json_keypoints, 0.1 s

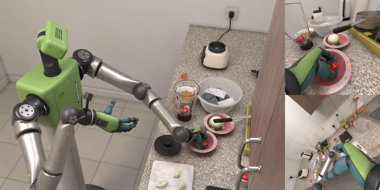R 485 -118 439, 11 95 -29, 92 -21 -32, 96, tips 15 -12 123, 21 106 124, 4 106 125, -13 107 122, -28 104 102. L 741 220 26, 49 16 -86, 24 -97 -4, 28, tips 15 -24 125, 24 -67 126, 6 -67 126, -10 -40 66, -21 -39 60. Camera 998 -985 1388, -34 68 -65, 90 43 -2
{"right": {"points": [471.1, -231.9, 473.7, 431.1, -105.8, 458.0, 538.3, -129.7, 420.7], "thumb": [14.9, -12.0, 123.1], "index": [21.1, 105.6, 124.2], "middle": [3.9, 106.3, 125.3], "ring": [-12.6, 106.7, 121.6], "little": [-28.2, 104.4, 102.2]}, "left": {"points": [682.1, 201.6, 128.9, 746.5, 197.0, 24.9, 735.1, 243.5, 26.8], "thumb": [14.7, -24.1, 125.3], "index": [24.0, -66.9, 126.0], "middle": [5.9, -67.0, 126.2], "ring": [-9.9, -40.3, 66.1], "little": [-21.4, -39.0, 59.6]}}

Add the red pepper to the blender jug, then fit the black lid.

{"right": {"points": [471.2, -231.8, 473.7, 431.2, -105.7, 457.9, 538.4, -129.7, 420.6]}, "left": {"points": [682.3, 201.4, 128.4, 744.7, 204.6, 24.7, 737.2, 235.4, 26.0], "thumb": [16.7, -42.6, 119.1], "index": [22.5, -60.2, 123.3], "middle": [5.9, -61.3, 122.5], "ring": [-9.9, -40.2, 63.6], "little": [-20.9, -39.0, 57.1]}}
